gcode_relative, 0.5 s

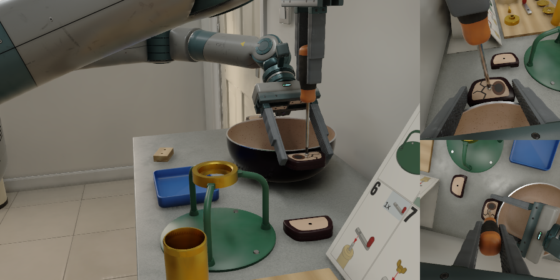R 692 -39 239, 0 -1 -100, -10 100 -1, 29. L 692 -34 86, 0 -77 -64, -100 0 0, 81. Base. Camera 378 -755 383, 17 93 -32, 98 -19 -4

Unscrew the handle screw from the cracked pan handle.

T1 G91 G1 X-0.2 Y-0.3 Z7.3 A0.1 B-0.1 C-44.8 S0.0
T2 G91 G1 X0.0 Y0.0 Z0.0 A0.0 B0.0 C0.0 S74.6
